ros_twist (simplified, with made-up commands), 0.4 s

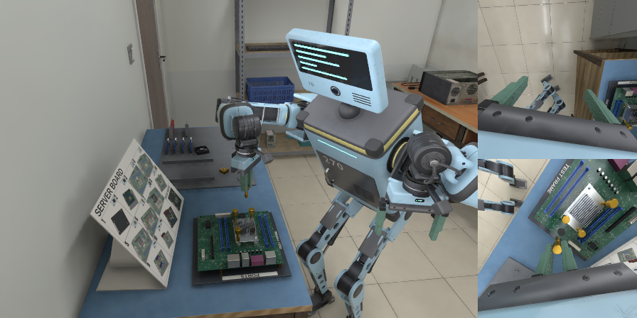R 507 -79 159, -1 -1 -100, 91 41 -1, 17. L 380 379 225, -1 1 -100, 71 -71 -1, 110. Base. Camera 1043 647 751, -50 -72 -48, -82 58 -1

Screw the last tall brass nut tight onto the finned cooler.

right_twist: {linear: {x: 0.094, y: 0.214, z: -0.034}, angular: {x: 0.01, y: 0.00, z: 0.50}}
right_gripper: {position: 0.000}
left_twist: {linear: {x: 0.000, y: 0.000, z: 0.000}, angular: {x: 0.00, y: 0.00, z: 0.00}}
left_gripper: {position: 0.110}
cmd_vel: {linear: {x: 0.000, y: 0.000}, angular: {z: 0.000}}
